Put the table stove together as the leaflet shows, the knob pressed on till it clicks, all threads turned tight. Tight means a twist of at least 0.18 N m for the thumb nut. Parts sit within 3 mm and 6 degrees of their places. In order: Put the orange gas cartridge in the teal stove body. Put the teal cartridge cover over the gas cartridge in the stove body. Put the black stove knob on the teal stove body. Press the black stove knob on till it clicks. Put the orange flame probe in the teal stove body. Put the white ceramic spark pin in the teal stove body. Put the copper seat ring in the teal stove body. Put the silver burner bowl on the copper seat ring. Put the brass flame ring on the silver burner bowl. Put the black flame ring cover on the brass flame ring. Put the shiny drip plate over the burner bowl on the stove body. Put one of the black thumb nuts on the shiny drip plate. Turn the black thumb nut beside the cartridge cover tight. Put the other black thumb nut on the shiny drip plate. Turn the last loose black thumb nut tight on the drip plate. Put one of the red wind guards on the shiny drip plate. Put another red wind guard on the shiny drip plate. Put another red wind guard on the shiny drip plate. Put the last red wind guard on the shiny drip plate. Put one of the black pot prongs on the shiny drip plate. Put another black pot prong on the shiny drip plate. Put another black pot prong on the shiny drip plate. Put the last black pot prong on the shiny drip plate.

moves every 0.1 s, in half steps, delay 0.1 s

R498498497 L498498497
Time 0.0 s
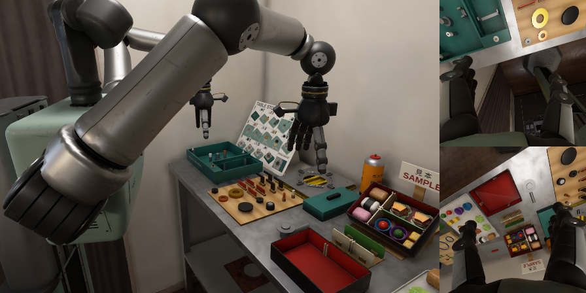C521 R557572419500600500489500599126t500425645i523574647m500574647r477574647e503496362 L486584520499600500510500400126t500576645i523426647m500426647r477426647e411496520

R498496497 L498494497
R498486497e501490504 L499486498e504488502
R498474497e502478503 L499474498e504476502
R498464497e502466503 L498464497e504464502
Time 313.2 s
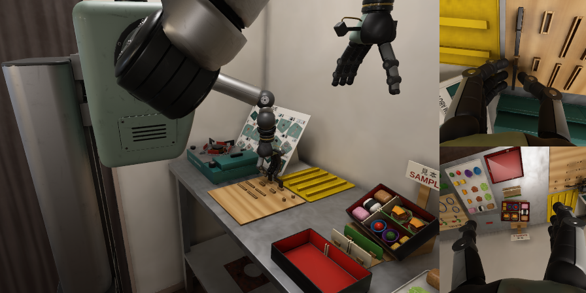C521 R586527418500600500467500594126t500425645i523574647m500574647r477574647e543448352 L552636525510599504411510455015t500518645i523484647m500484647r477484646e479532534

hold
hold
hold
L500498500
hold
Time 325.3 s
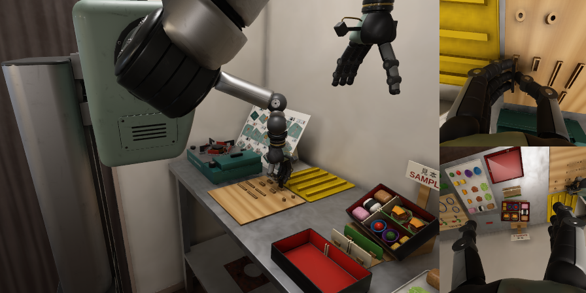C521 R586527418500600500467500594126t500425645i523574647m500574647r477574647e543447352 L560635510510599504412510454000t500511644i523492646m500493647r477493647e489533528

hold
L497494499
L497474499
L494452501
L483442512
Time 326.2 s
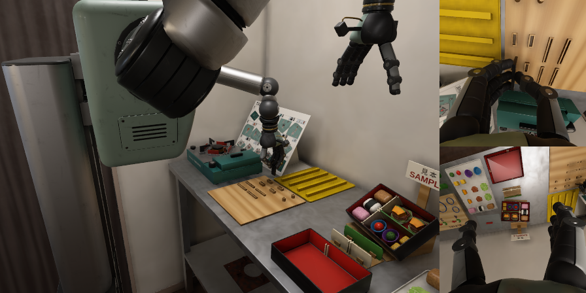C521 R586527418500600500467500594126t500425645i523574647m500574647r477574647e543447352 L549619521510599504411511455000t500511644i523492646m500493647r477493647e475525537

L421452578500502500500e416464532
L421452578
L421452578
L427456571502502499500
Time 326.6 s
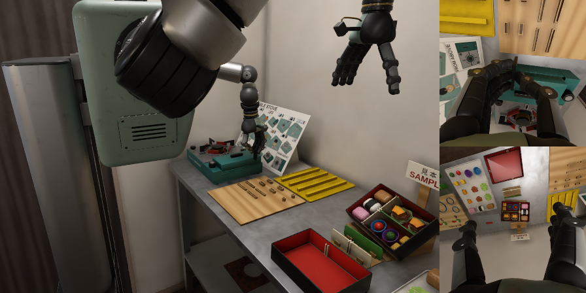C521 R585527418500600500467500594126t500425645i523574647m500574647r477574647e543447352 L532609539511599504411511456000t500511644i523492646m500493647r477493647e455518543

L432466564
L435480565
L435494565
L430506569500502500500
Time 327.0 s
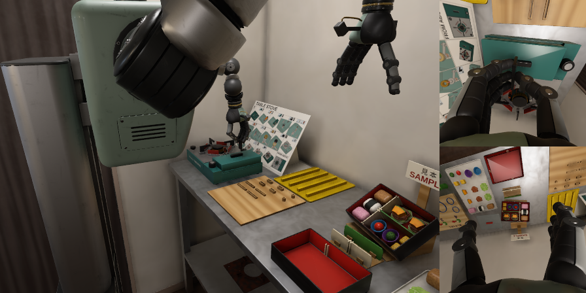C521 R585527418500600500467500594126t500425645i523574647m500574647r477574647e543447352 L520605552511599505411512457000t500511644i523492646m500493647r477493647e443515544

L430514569
L443526554
L459536536502500499500
L480538518
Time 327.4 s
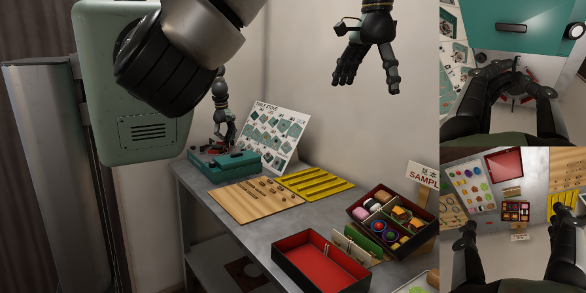C521 R585527418501600500467500594126t500425645i523574647m500574647r477574647e543447352 L507611566512599505410513458000t500511644i523492646m500493647r477493647e431514543

L492532506
L499518498
hold
hold
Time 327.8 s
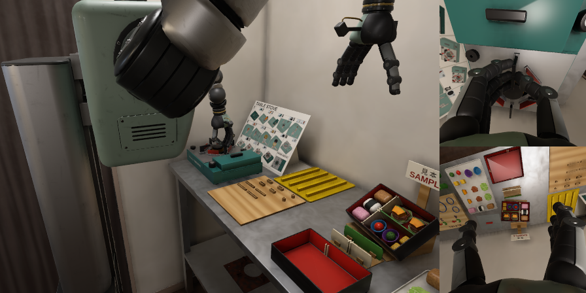C521 R586528418500600500467500594126t500425645i523574647m500574647r477574647e543448352 L506616567512599505410513458000t500511644i523492646m500493647r477493647e432515543

hold
hold
L497496497503500497500
L497494497503500492500
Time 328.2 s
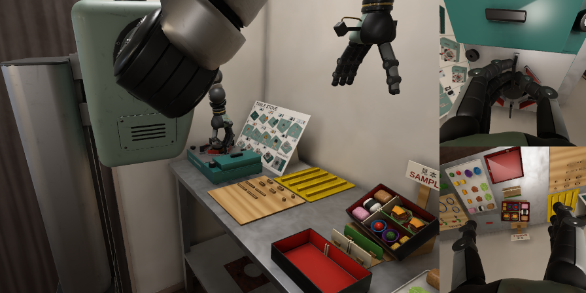C521 R586527418501600500467500594126t500425645i523574647m500574647r477574647e543447352 L506616567513599506410514458000t500511644i523492646m500493647r477493647e431515543

L495494498
L497496497
L499502498
L499508498
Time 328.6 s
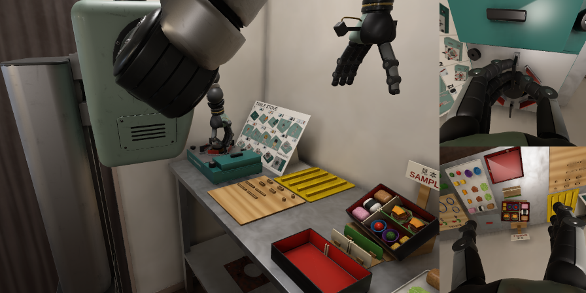C521 R585527418501600500467500594126t500425645i523574647m500574647r477574647e543447352 L505616567515599507411517458000t500511644i523492646m500493647r477493647e429515543

L499510498
L498510496
L498508496
L498506496
